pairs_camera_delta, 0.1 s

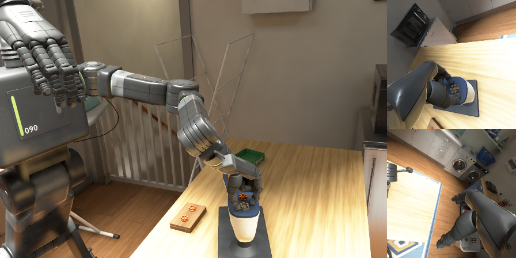R -223 -60 540, 6 93 35, 78 17 -60, 96, tips 15 -12 123, 21 106 124, 4 106 125, -13 107 122, -28 104 102. L 125 180 811, 6 93 36, -92 20 -34, 16, tips 17 -25 125, 16 -69 126, 6 -45 65, -10 -42 57, -22 -41 52. Base. Camera 1480, -6 -93 -35

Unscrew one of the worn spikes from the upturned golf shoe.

R: position x=+0 y=+0 z=+0 rotation rx=-0.1 ry=+0.0 rz=+0.1 thumb thumb_x=+0 thumb_y=+0 thumb_z=+0 | L: position x=-1 y=+0 z=+1 rotation rx=+1.8 ry=+27.6 rz=+10.3 grip=-1 thumb thumb_x=-2 thumb_y=+0 thumb_z=-1 index index_x=-1 index_y=+0 index_z=+0 middle middle_x=+0 middle_y=+2 middle_z=+8 ring ring_x=+0 ring_y=+1 ring_z=+6 little little_x=+1 little_y=+2 little_z=+5 | base forward=+0 left=+0 turn_left=+0.0
